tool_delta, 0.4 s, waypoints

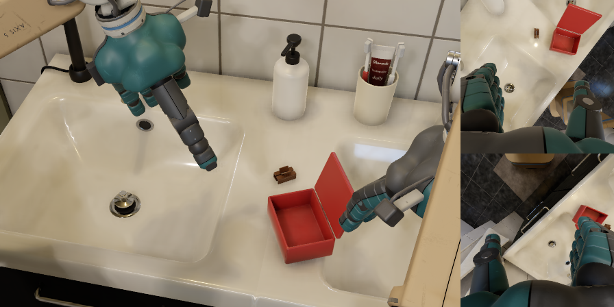R 230 592 413, 0 100 0, -54 0 84, 156, tips 0 -96 181, 43 93 184, 14 93 184, -14 93 184, -43 93 184. L -82 619 673, 31 95 1, 43 -13 -89, 156, tips 0 97 180, 43 -93 183, 14 -93 183, -14 -93 183, -43 -93 183. Camera 1666, 0 72 70, 100 1 0

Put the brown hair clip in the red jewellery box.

R500500500500500500500 L558566525497508504500i500500500m500500500r500500500l500500500
